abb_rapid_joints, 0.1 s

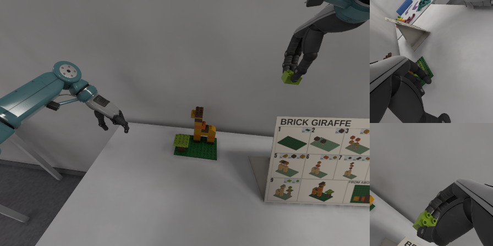R joints 112 47 -65 105 74 -104 58, 514 -242 405, 0 0 -100, 99 -13 0, 25, tips 15 25 124, 20 65 125, 3 65 126. L joints 81 44 -63 65 109 -91 -78, 543 274 164, 0 0 -100, 14 99 0, 44, tips 15 -7 120, 15 -88 121, 6 -43 74. Torso joints 288. Base. Head 2 42. Camera 159 3 550, 74 3 -67, 4 -100 0
T_ROB_R: MoveAbsJ [111.8,47.3,-65.3,104.9,73.8,-104.5,58.3], vmax, fine, tool0;
T_ROB_R: g_MoveTo 25.2;
T_ROB_R: Set_thumb [14.5,24.6,124.1];
T_ROB_R: Set_index [19.7,64.9,125.3];
T_ROB_R: Set_middle [3.0,64.5,125.6];
T_ROB_L: MoveAbsJ [80.8,43.8,-62.7,65.0,108.8,-90.9,-78.1], vmax, fine, tool0;
T_ROB_L: g_MoveTo 43.6;
T_ROB_L: Set_thumb [15.2,-6.8,120.0];
T_ROB_L: Set_index [15.4,-87.5,121.4];
T_ROB_L: Set_middle [6.0,-43.4,73.8];
Set_torso [287.6];
Set_base [0.0,0.0,0.0];
Set_head [2.0,41.9];

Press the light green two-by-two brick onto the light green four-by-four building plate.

T_ROB_R: MoveAbsJ [112.0,39.4,-68.4,102.9,71.7,-103.7,64.4], vmax, fine, tool0;
T_ROB_R: g_MoveTo 10.6;
T_ROB_R: Set_thumb [15.5,57.6,112.1];
T_ROB_R: Set_index [20.1,44.3,117.0];
T_ROB_R: Set_middle [4.7,52.3,121.0];
T_ROB_L: MoveAbsJ [81.0,44.1,-62.6,65.5,108.9,-91.0,-77.7], vmax, fine, tool0;
T_ROB_L: g_MoveTo 43.4;
T_ROB_L: Set_thumb [15.3,-6.7,119.9];
T_ROB_L: Set_middle [6.0,-43.4,74.0];
Set_torso [285.4];
Set_head [2.1,41.9];
